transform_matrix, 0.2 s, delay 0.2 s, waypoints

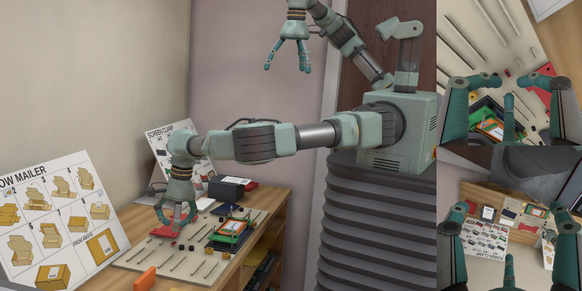R 382 2 511, 0 0 -100, 0 100 0, 142, tips 0 -82 147, 71 41 147, -71 41 147. L 500 448 65, 9 2 -100, 99 14 9, 28, tips 0 23 133, 19 -11 133, -19 -11 133. Base. Camera -282 1517 577, 51 -84 -20, -85 -53 6
right matrix: -1.000 0.002 -0.004 0.382 0.002 1.000 -0.001 0.002 0.004 -0.001 -1.000 0.511; gripper: 0.142; thumb: 0.000 -0.082 0.147; index: 0.071 0.041 0.147; middle: -0.071 0.041 0.147
left matrix: -0.138 0.986 0.088 0.500 0.990 0.138 0.015 0.448 0.003 0.089 -0.996 0.065; gripper: 0.028; thumb: 0.000 0.023 0.133; index: 0.019 -0.011 0.133; middle: -0.019 -0.011 0.133
base: 0.000 0.000 0.000

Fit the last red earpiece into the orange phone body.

right matrix: -1.000 0.003 -0.003 0.382 0.003 1.000 0.000 0.001 0.003 0.000 -1.000 0.512
left matrix: -0.154 0.984 0.089 0.501 0.988 0.153 0.020 0.448 0.006 0.091 -0.996 0.043; gripper: 0.029
base: 0.001 0.000 0.000
